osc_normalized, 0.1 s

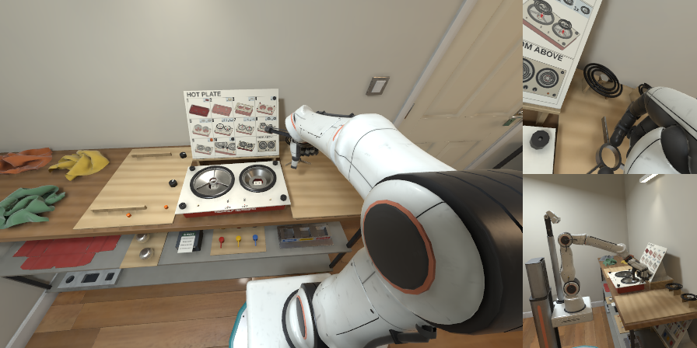R 588 -60 115, 1 -1 -100, 86 -50 1, 18, tips 24 39 154, 25 95 156, 9 63 92, -14 60 82, -31 59 74. Base. Head -5 45. Camera 22 149 621, 70 -6 -71, -9 -100 0

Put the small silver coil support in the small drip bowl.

[-0.038, 0.151, -0.006, 0.000, 0.000, 0.000, 0.80, 0.000, 0.000, 0.000, 0.000, 0.000, 0.000, 0.000, 0.000, 0.000, 0.000, 0.000, 0.000, 0.000, 0.000, 0.000, 0.000, 0.000, 0.000, 0.000, 0.000]
